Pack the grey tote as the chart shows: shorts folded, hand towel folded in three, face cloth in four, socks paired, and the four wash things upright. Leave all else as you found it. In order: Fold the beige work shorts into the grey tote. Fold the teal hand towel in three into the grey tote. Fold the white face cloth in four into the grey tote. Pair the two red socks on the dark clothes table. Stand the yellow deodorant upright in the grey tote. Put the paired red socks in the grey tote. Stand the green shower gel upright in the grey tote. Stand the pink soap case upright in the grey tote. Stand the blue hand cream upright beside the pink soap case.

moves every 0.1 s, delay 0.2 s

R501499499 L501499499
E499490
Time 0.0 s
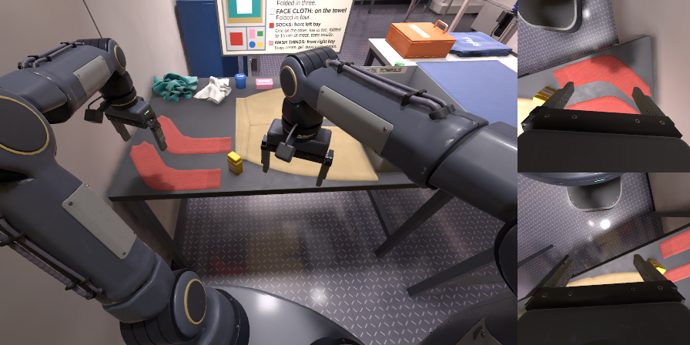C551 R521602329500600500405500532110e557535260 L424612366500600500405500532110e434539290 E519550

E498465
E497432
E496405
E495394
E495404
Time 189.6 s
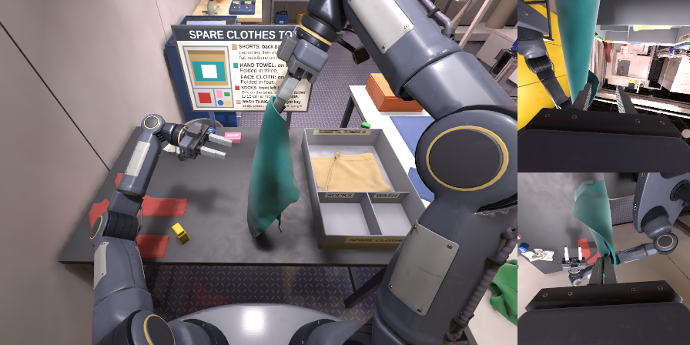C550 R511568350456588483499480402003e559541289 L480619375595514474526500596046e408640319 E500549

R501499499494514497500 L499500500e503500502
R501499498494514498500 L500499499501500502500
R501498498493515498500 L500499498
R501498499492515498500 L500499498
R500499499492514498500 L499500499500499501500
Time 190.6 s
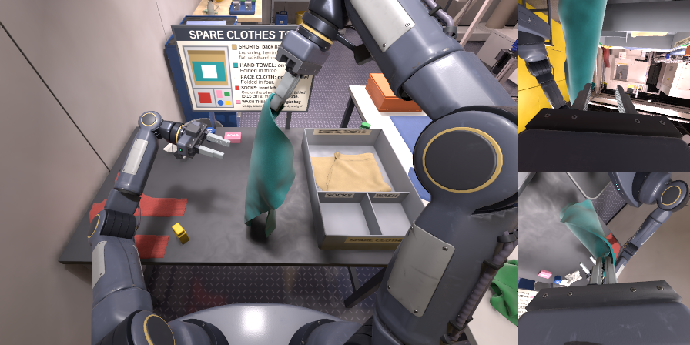C550 R510567350455588483447459426003e557540288 L479620375595520475525500597046e407638319 E500549

R501499498493514498500
R500498498493514498500 L500499498501500501500
R501498499493515498500 L500499498501500501500
R501499499492515498500e495499499 L500499499500499502500
R501499498493514499500 L501499499500499502500
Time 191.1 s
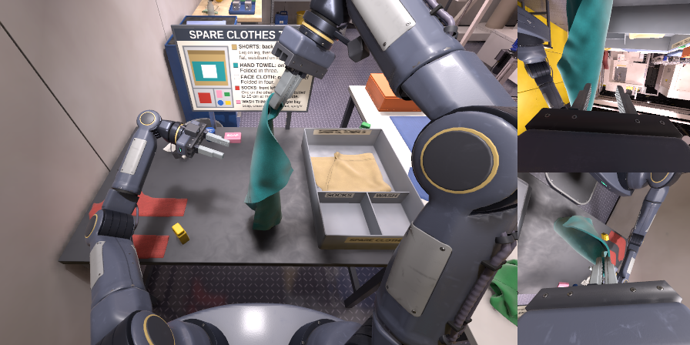C550 R510566350454587483428452449003e557540287 L478619375595522476524500597046e406637319 E500549

R500498498493513499500
R501498498496508499500
hold
R501500499500501500500
hold
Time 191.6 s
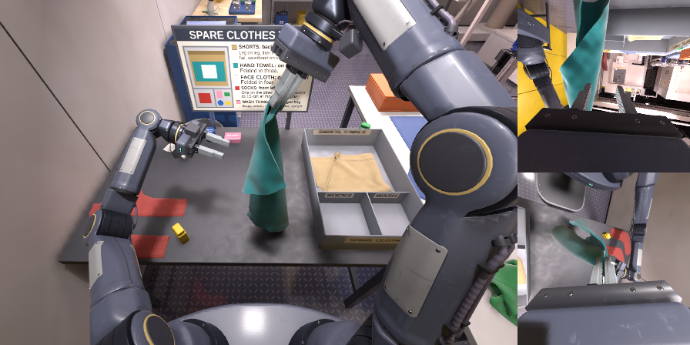C550 R510566350453587484419450470003e555539286 L478620375594524477523500597046e406637319 E500549

R501499499500501500500
R501499498497505499500 L500499499501499501500
R500498498494510499500
R500498498492513499500 L500500499500499501500
R501498499492514499500 L501500499500499502500
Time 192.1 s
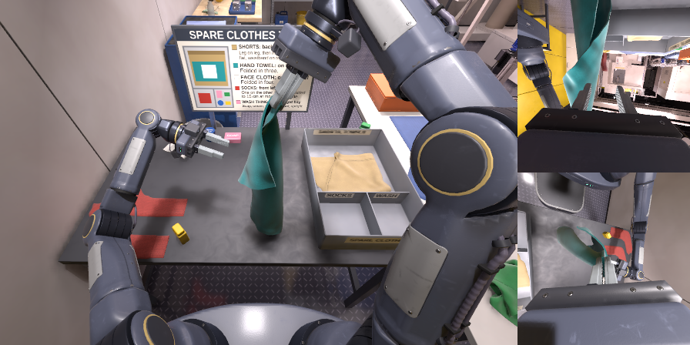C550 R511566350452586484417450477003e555539286 L478620375594525478523500597046e405637319 E500549

R501498499493514499500
R501498499493513498500
R501499498492513498500 L501499499500500501500
R501499499492514499500 L501499499501499502500
R501498499492514499500
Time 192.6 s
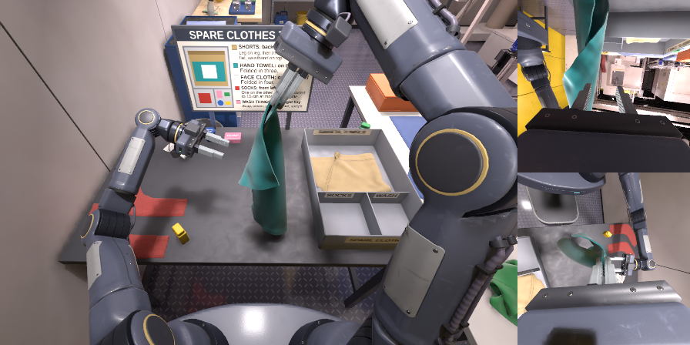C550 R510565350451586484413451506003e555539286 L478620375594527479522500598046e405636318 E500549

R501498498492513499500 L500499498500499501500
R500499498492514498500 L500499499500500501500
R501499499493514498500 L501499499500500502500
R501499499492514499500
R501499498492514499500 L501499499501499501500
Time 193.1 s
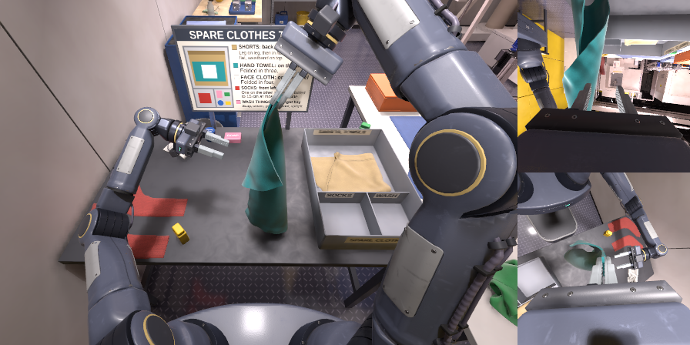C550 R510565350449584484417457535003e555539286 L478620375594529480521500598046e404635318 E500549

R501499498492513499500 L500500499501499501500
R500499498491513499500 L500499498500499502500
R501499499490514499500 L501499498
R501499499491514499500 L502499498501500502500
R501499499491514499500
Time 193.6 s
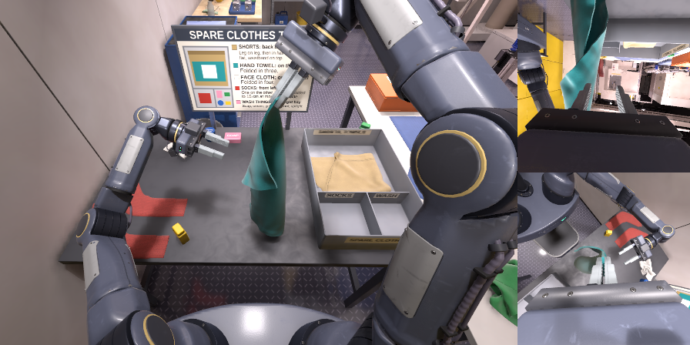C550 R510565350447583484429466561003e555539285 L478620375593532482519500598046e403634318 E500549

R501499498491514500500 L502499498501500502500
R501500498490514500500
R501500498490514499500 L502499498500499501500
R500499499490514499500 L502499497500499502500
R500499499491514499500
